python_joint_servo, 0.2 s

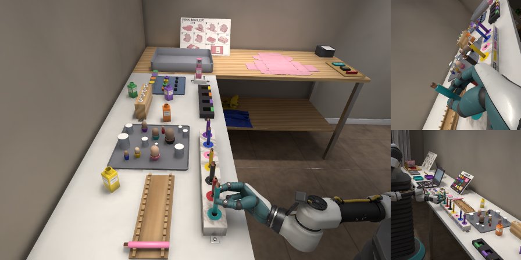R joints -27 12 123 108 40 -6, 395 -309 111, 100 6 0, 6 -100 -4, 11, tips 15 33 124, 24 58 126, 7 59 125, -10 42 56, -22 42 51. Torso joints 375. Base. Camera 479 109 620, -3 -82 -57, -100 1 3
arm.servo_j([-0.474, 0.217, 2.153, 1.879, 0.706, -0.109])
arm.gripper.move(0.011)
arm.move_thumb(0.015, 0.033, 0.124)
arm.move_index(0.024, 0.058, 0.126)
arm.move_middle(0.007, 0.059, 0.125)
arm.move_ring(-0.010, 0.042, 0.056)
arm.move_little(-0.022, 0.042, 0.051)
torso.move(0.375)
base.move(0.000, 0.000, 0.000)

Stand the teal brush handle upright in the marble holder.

arm.servo_j([-0.466, 0.186, 2.110, 1.808, 0.678, -0.050])
arm.gripper.move(0.000)
arm.move_thumb(0.016, 0.042, 0.122)
arm.move_index(0.023, 0.053, 0.124)
arm.move_middle(0.006, 0.055, 0.123)
arm.move_little(-0.021, 0.041, 0.051)
